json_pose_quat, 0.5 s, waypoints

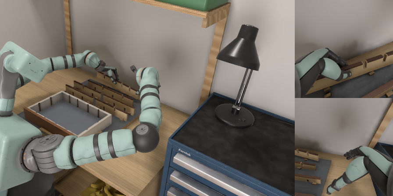R 670 -228 214, 13 53 -84, 97 -26 -1, 81, tips 13 -10 103, 18 89 104, 3 90 105. L 807 67 94, 2 -54 -84, -100 -4 0, 3, tips 12 -30 105, 18 -45 106, 3 -47 105. Base. Camera -238 -817 839, 72 46 -52, 58 -81 8
{"right": {"position": [0.670, -0.228, 0.214], "rotation": [0.180, -0.762, -0.580, -0.223], "gripper": 0.081, "thumb": [0.013, -0.010, 0.103], "index": [0.018, 0.089, 0.104], "middle": [0.003, 0.090, 0.105]}, "left": {"position": [0.807, 0.067, 0.094], "rotation": [0.197, 0.690, -0.666, 0.205], "gripper": 0.003, "thumb": [0.012, -0.030, 0.105], "index": [0.018, -0.045, 0.106], "middle": [0.003, -0.047, 0.105]}, "base": [0.000, 0.000, 0.000]}

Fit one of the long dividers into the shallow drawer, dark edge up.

{"right": {"position": [0.670, -0.228, 0.213]}, "left": {"position": [0.807, 0.067, 0.145], "gripper": 0.000, "thumb": [0.014, -0.045, 0.100], "index": [0.017, -0.034, 0.102], "middle": [0.003, -0.043, 0.103]}}
